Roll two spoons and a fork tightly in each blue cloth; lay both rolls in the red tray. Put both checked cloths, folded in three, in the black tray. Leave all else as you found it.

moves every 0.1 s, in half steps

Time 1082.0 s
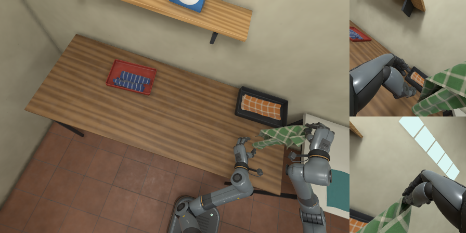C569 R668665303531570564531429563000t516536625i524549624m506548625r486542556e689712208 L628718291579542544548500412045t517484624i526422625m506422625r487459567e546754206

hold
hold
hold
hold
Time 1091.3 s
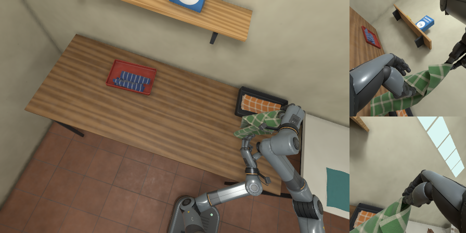C569 R642665321534581548547441566000t516536625i524549624m506548625r486542556e665687222 L629702294562495578578500437045t517484624i526422625m506422625r487459567e551752211

hold
hold
hold
hold
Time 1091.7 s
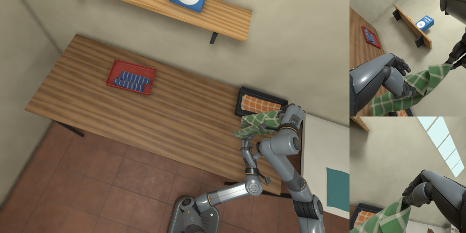C569 R642665321534581548547441566000t516536625i524549624m506548625r486542556e665687222 L629702294562495578578500437045t517484624i526422625m506422625r487459567e551752211

hold
hold
hold
hold
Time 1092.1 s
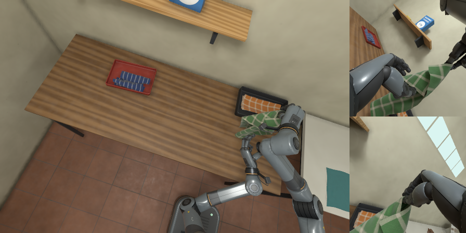C569 R642665321534581548547441566000t516536625i524549624m506548625r486542556e665687222 L629702294562495578578500437045t517484624i526422625m506422625r487459567e551752211

hold
hold
L503500501504496502500
L504502502509494506500
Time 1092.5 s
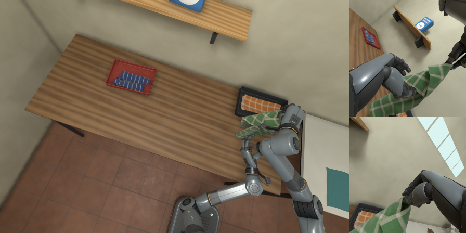C569 R642665321534581548547441566000t516536625i524549624m506548625r486542556e665687222 L630702294561494579579502439045t517484624i526422625m506422625r487459567e552752211

L507504503511490510500
L508504505513486513500
L509504504515484512500
L509504504516484514500
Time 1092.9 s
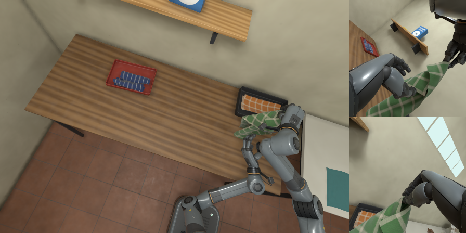C569 R642665321534581548547441566000t516536625i524549624m506548625r486542556e665687222 L631703295554491584584515448045t517484624i526422625m506422625r487459567e553750214

L509504504516486514500
L508506505516486514500
L508506505515484512500
L509504506515484512500
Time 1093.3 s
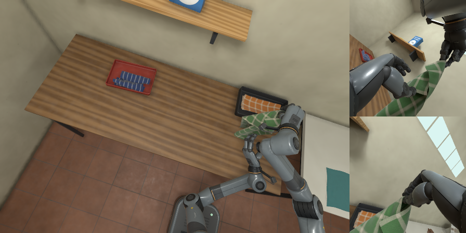C569 R642665321535581548547441566000t516536625i524549624m506548625r486542556e664687222 L632704296546487588587528459045t517484624i526422625m506422625r487459567e555749217

L510504505516486514500
L509506504516486514500
L508506505516484514500
L508504505516484514500
